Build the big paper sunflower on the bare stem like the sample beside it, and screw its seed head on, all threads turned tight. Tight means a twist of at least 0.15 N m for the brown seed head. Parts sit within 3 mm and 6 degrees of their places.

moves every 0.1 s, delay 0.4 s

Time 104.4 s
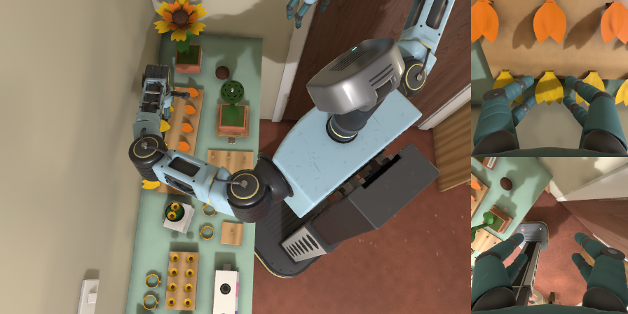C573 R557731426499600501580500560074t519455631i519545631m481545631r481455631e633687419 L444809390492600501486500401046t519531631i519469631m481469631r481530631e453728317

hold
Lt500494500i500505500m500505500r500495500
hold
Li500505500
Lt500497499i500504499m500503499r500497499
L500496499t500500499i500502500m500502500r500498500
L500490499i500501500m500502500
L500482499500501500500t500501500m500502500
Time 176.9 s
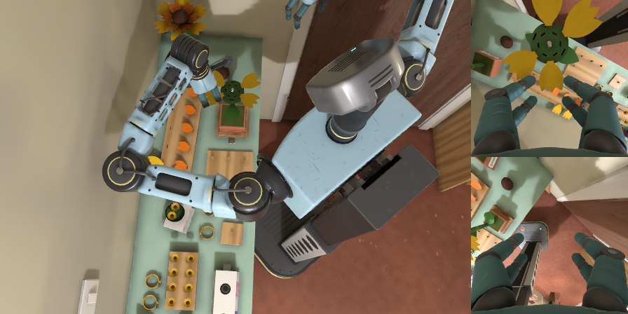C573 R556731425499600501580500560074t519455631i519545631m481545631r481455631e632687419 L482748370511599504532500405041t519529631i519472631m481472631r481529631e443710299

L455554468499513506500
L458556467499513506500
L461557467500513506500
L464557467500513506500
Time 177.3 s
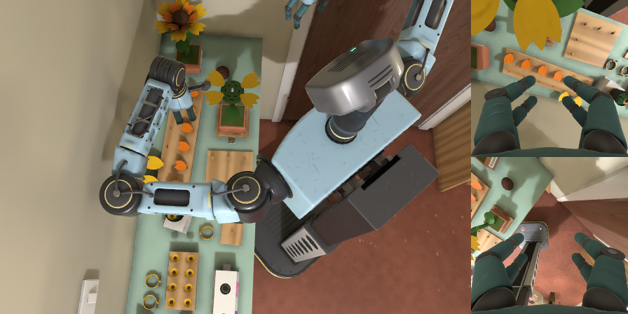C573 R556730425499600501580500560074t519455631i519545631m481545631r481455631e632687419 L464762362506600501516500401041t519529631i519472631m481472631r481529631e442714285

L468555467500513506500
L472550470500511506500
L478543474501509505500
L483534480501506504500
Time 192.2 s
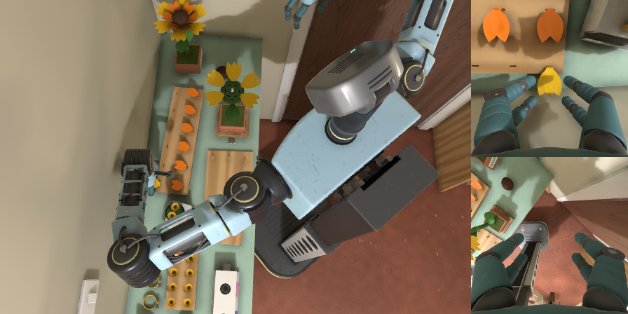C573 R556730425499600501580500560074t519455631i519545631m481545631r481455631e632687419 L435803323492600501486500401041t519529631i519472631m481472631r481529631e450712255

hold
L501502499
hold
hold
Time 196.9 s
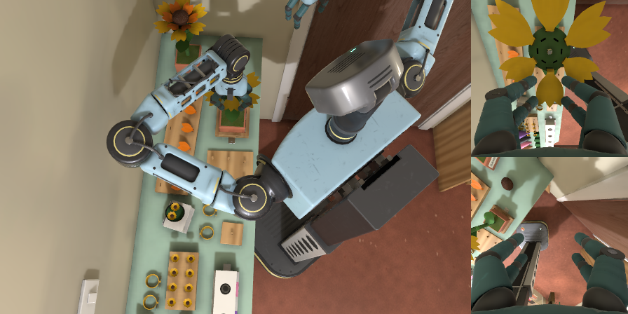C573 R556731425499600501580500560074t519455631i519545631m481545631r481455631e632687419 L502747365500600494600500493036t519525631i519474631m481475631r481527631e449692313

hold
hold
L500499498
hold
L499500497
L500500498
L500500498
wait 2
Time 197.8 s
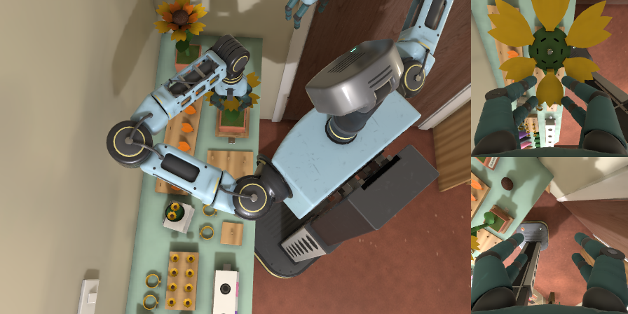C573 R556731425499600501580500560074t519455631i519545631m481545631r481455631e632687419 L502747365500600494600500493036t519525631i519474631m481475631r481527631e449692313

L499500498
L499501498
L499502498
L499503499
L500504499
L500505499
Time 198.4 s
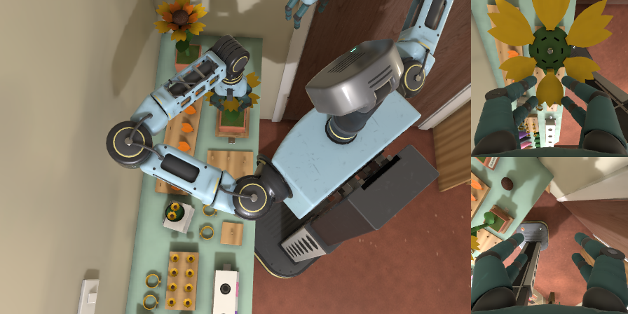C573 R556731425499600501580500560074t519455631i519545631m481545631r481455631e632687419 L502747364500600494600500493036t519525631i519474631m481475631r481527631e449692313

L500507498501499500500
L500508498502499499500
L500508498
L500507498502499499500
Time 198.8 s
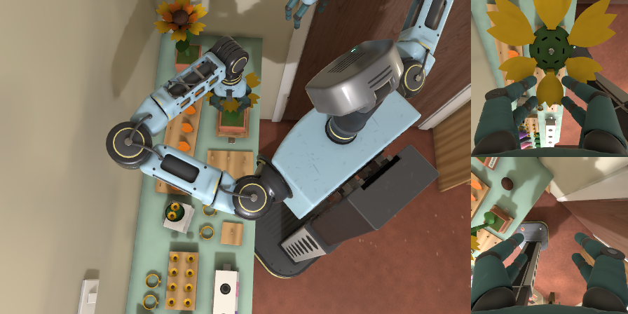C573 R556731425499600501580500560074t519455631i519545631m481545631r481455631e632687419 L502749364500600494600500493036t519525631i519474631m481475631r481527631e449693313

L500505499
L500503499
L500501499500500500500
hold
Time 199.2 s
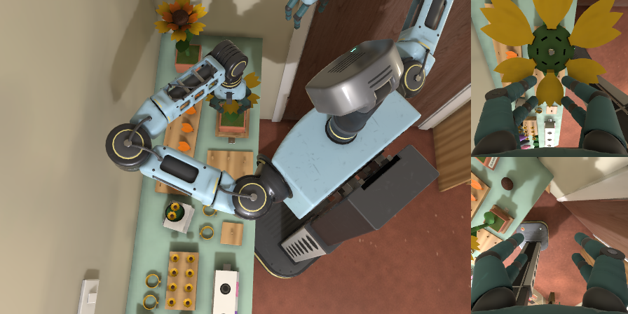C573 R556731425499600501580500560074t519455631i519545631m481545631r481455631e632687419 L502751364501600495600499493036t519525631i519474631m481475631r481527631e448694312

hold
hold
hold
Lm500501500
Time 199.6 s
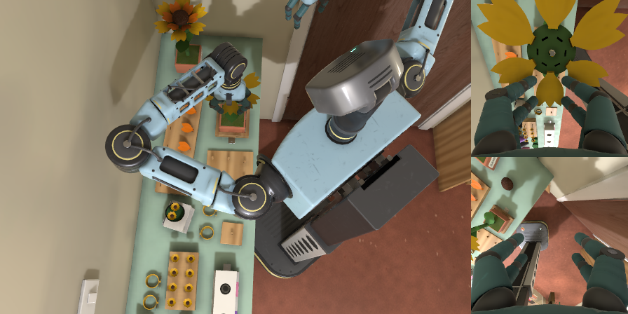C573 R556731425499600501580500560074t519455631i519545631m481545631r481455631e632687419 L501752364501600496600499494036t519525631i519474631m481475631r481527631e448694312

Lt500501500i500499500m500499500r500499500
Lt500503500i500498500m500498500r500501500
Lm500497500r500502500
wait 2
L500495498
L500487498
L498478499
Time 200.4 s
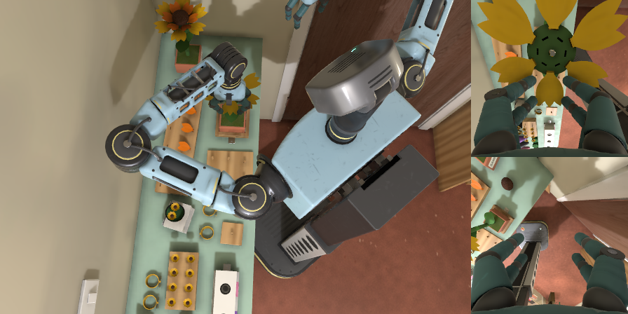C573 R556731425499600501580500560074t519455631i519545631m481545631r481455631e632687419 L501752364501600496600499494039t519528631i519472631m481472631r481528631e448694312

L495471501
L485470505
L473473510499501500500e500490493
L458481516498505500500
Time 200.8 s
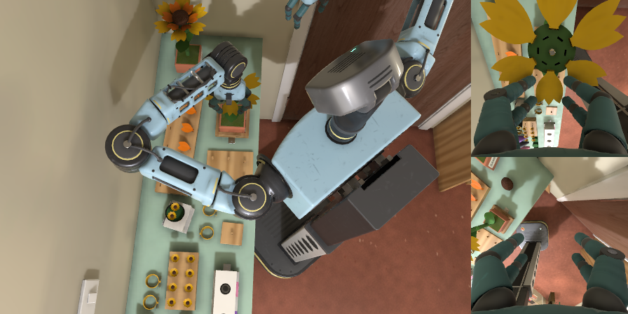C573 R556731425499600501580500560074t519455631i519545631m481545631r481455631e632687419 L501750364501600496600499494040t519528631i519472631m481472631r481529631e448693311

L446491522498512501500
L440502526498521501500
L440513528498530501500
L444522529499536502500
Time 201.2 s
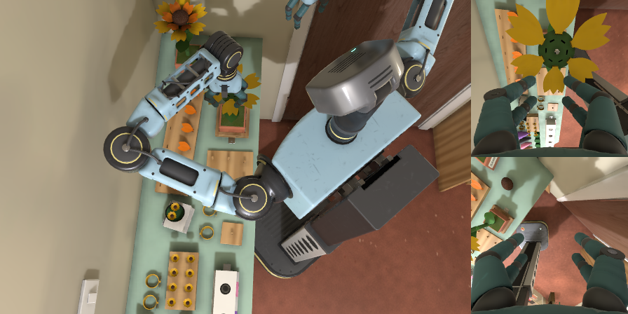C573 R556730425499600501580500560074t519455631i519545631m481545631r481455631e632687419 L496741367501600495600499493040t519528631i519472631m481472631r481529631e448690309

L449531529499540502500e503513516
L455539530499542502500
L462546530499543503500
L471554529500544503500
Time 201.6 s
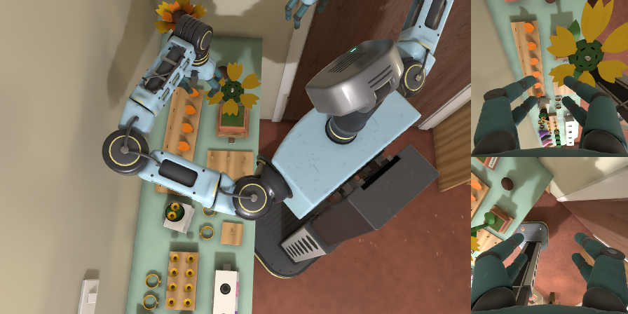C573 R556731425499600501580500560074t519455631i519545631m481545631r481455631e632687419 L477741376500600492595498470040t519528631i519472631m481472631r481529631e447694310

L480560529500544503500
L489564527501545503500
L498566525501545503500
L506566523501544503500e514527523
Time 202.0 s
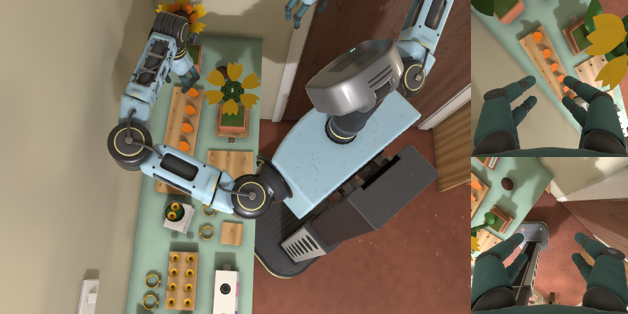C573 R556731425499600501580500560074t519455631i519545631m481545631r481455631e632687419 L462754386495600492571498430040t519528631i519472631m481472631r481529631e449700317

L512564521501542503500
L514559518501535503500
L514552515502526502500
L511541512502516501500
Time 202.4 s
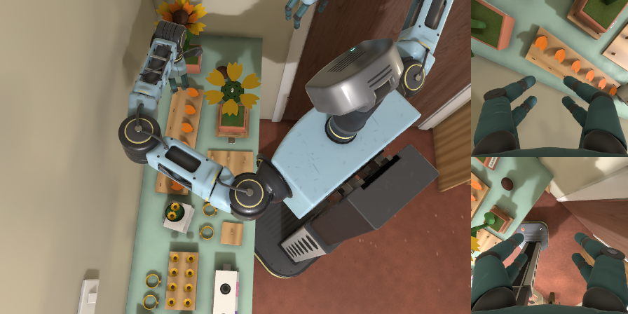C573 R556731425499600501580500560074t519455631i519545631m481545631r481455631e632687419 L458775396489599496529499404040t519528631i519472631m481472631r481529631e453709324

L506530510
L502519507501504501500
L501510504
L500504501
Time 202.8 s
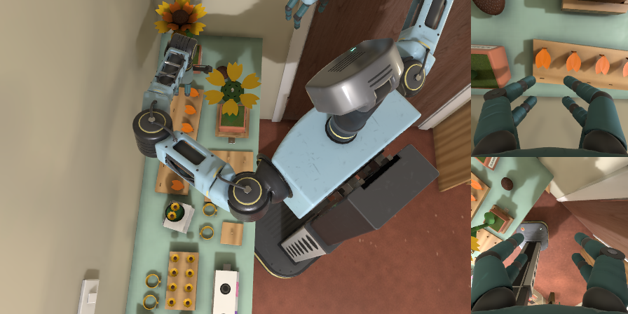C573 R556731426499600501580500560074t519455631i519545631m481545631r481455631e632687419 L462794402486599500492499400040t519528631i519472631m481472631r481529631e458717330

hold
hold
hold
hold
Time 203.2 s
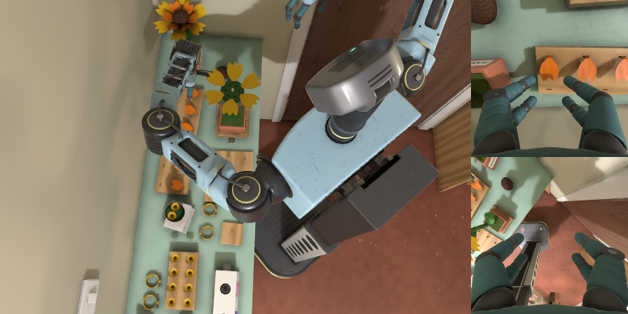C573 R556731425499600501580500560074t519455631i519545631m481545631r481455631e632687419 L463800405485599502486500401040t519528631i519472631m481472631r481529631e461720332

hold
L500506498t500498500i500502500m500503500r500498500
L499512498
L499516497r500498500
L499515498t500499500i500502500m500502500r500498500
L500511498t500499500m500503499r500498500
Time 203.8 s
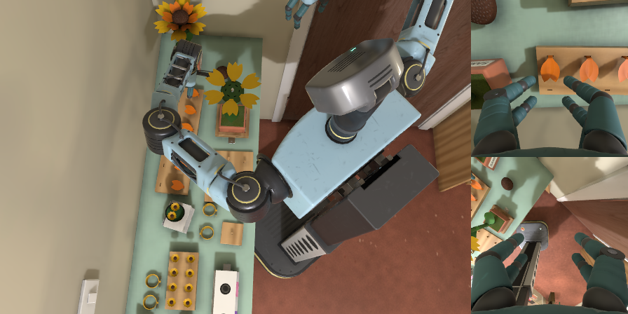C573 R556731425499600501580500560074t519455631i519545631m481545631r481455631e632687419 L463801405485599502486500401040t519528631i519472631m481472631r481529631e461720332

Li500500501m500499500r500499500
Lm500499500
hold
L500500499
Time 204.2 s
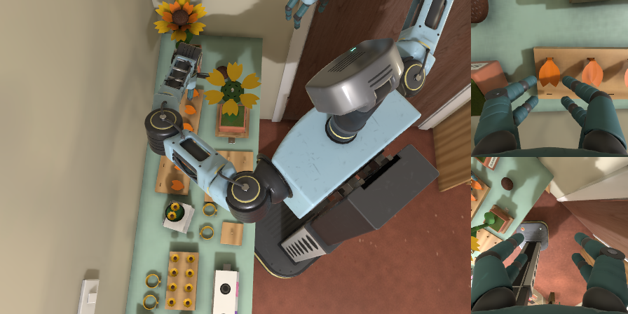C573 R556731425499600501580500560074t519455631i519545631m481545631r481455631e632687419 L463805404485599502486500401036t519526631i519474631m481474631r481527631e462723332

hold
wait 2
Lt500495500i500506499m500505500r500496500
hold
Lt500495500r500496500
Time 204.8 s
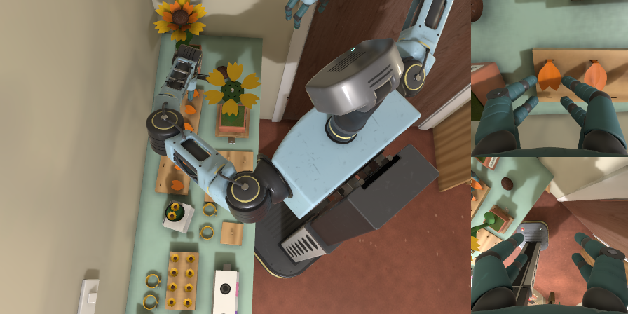C573 R556731425499600501580500560074t519455631i519545631m481545631r481455631e632687419 L463807404485599502486500401036t519526631i519474632m481474631r481526631e462724332

Lt500497500i500504500m500504500r500496500
Lt500499500i500502500r500498500
Li500502500
L500498498t500498500i500503500m500502500r500498500
L500493498
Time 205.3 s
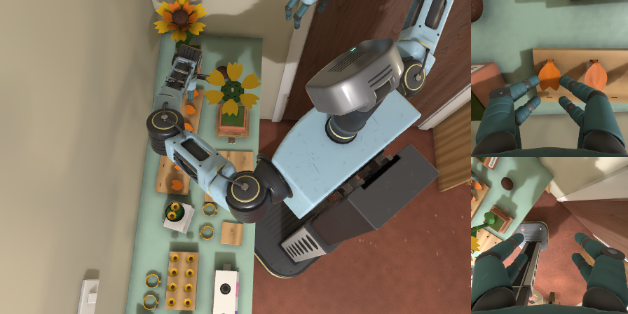C573 R556731425499600501580500560074t519455631i519545631m481545631r481455631e632687419 L463807404485599502486500401026t519521631i519479631m481479631r481522631e462724332

L499486498
L498477497500498500500i500503499e494486498
L497468495500495500500
L496455491500489500500
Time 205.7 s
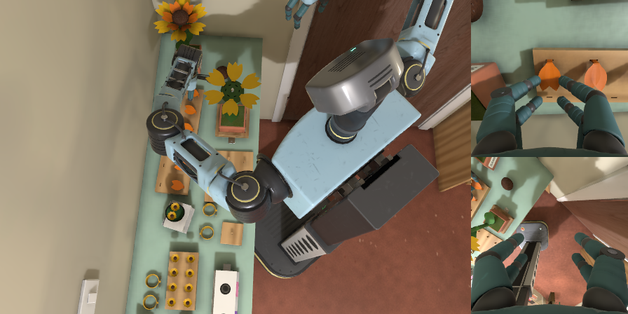C573 R556731425499600501580500560074t519455631i519545631m481545631r481455631e632687419 L463806404485599502486500401024t519520631i519480631m481482631r481519631e462723332

L496443486500482500500
L497433480500473501500e484467484
L499428476499467501500e486466485
L503426473499463501500e489464485
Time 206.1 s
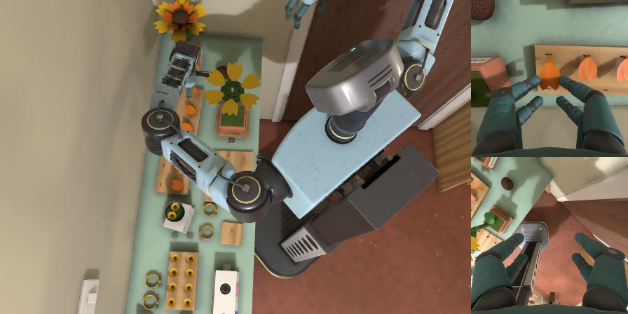C573 R556731426499600501580500560074t519455631i519545631m481545631r481455631e632687419 L462797403485599502491500400024t519520631i519480631m481482631r481519631e459718330

L507426471499461501500
L512427469499460501500
L517429467498459500500
L524434466498458500500e497473486
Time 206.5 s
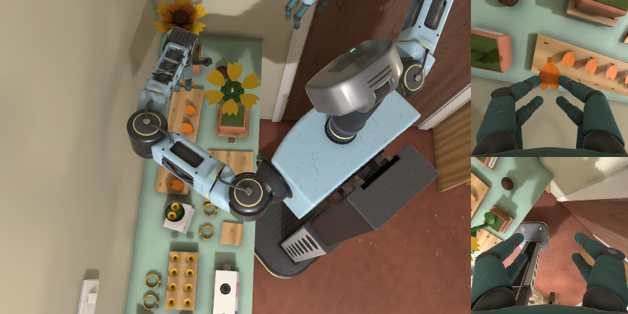C573 R556730425499600501580500560074t519455631i519545631m481545631r481455631e632687419 L461774397484599497524501403024t519520631i519480631m481482631r481519631e453707325

L531439465498457500500e500473490
L538447466498456501500e503469491
L545455466498455500500e505467492
L551466468498453500500e506472494
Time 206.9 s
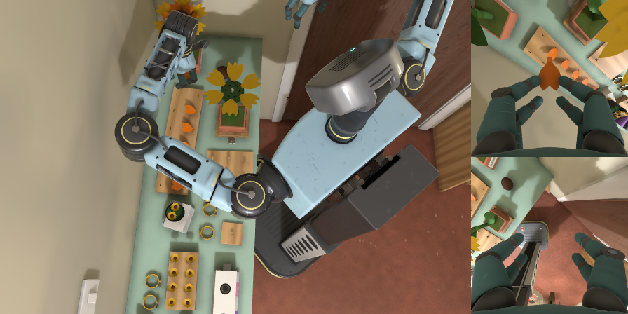C573 R556731425499600501580500560074t519455631i519545631m481545631r481455631e632687419 L466751386487599490564501424024t519520631i519480631m481482631r481519631e451697319

L556477470498452500500e506479497
L558490474497452499500e506486501
L558501477497453499500
L554512481498457499500
